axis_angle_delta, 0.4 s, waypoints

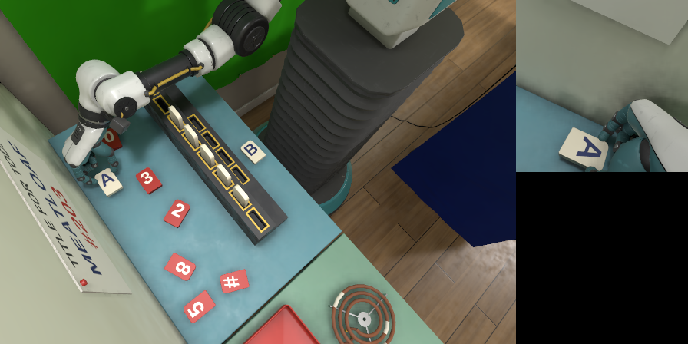R 691 -155 31, 1 29 -96, 100 -2 1, 21, tips 15 21 124, 15 71 125, 6 44 70, -9 40 62, -21 39 56. Base. Camera 646 235 738, -32 -22 -92, -76 64 11

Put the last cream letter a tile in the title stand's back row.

position: -2.9 -1.3 3.2; rotation: -0.33 -0.63 0.70 19.6; gripper: 0.6; thumb: 0.0 1.1 -0.2; index: 0.1 -1.1 -0.2; middle: 0.0 0.0 -0.5; ring: -0.1 0.0 -0.4; little: 0.0 0.1 -0.3
